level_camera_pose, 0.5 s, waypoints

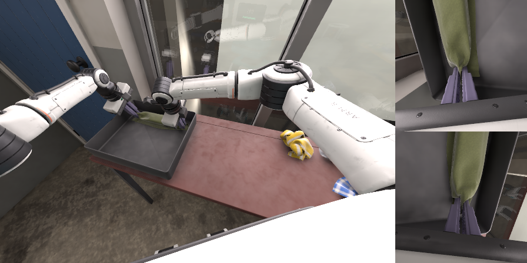R -71 451 437, 11 93 36, 28 -38 88, 6. L -310 450 512, 11 93 36, -27 38 -89, 6. Base. Head -14 49. Camera 1277, 0 75 66, 100 0 0
R482613359511593536528462588006 L423613378511593536473538411006 B500500500 E500500

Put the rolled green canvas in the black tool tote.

R482612358516585551526447581006 L422612376516585550475553419007
